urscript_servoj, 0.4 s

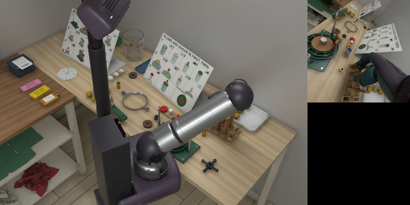R joints 11 58 45 86 -7 42 -81, 517 247 172, 2 -7 -100, -20 98 -8, 20, tips 15 29 125, 24 64 125, 6 64 125, -10 40 66, -22 39 59. Torso joints 746. Base. Camera -296 -740 1391, 32 66 -68, 90 -43 1
servoj([0.1999, 1.0189, 0.7877, 1.5006, -0.1185, 0.7412, -1.4176])
rq_move(203)
set_thumb([0.015, 0.029, 0.125])
set_index([0.024, 0.064, 0.125])
set_middle([0.006, 0.064, 0.125])
set_ring([-0.010, 0.040, 0.066])
set_little([-0.022, 0.039, 0.059])
set_torso([0.746])
set_base([0.000, 0.000, 0.0000])

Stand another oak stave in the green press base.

servoj([0.2071, 1.2502, 0.8312, 1.1270, -0.1744, 1.0974, -1.7215])
set_index([0.023, 0.064, 0.125])
set_middle([0.005, 0.063, 0.126])
set_little([-0.021, 0.039, 0.059])
set_base([0.000, 0.000, -0.0003])
